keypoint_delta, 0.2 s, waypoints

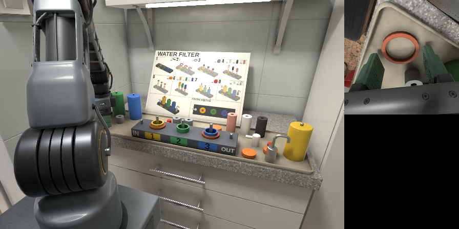R -269 334 711, 0 100 0, -33 0 95, 65. Camera 364, -1 40 91, 100 2 0

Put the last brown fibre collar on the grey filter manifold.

R500509500498500504502500496
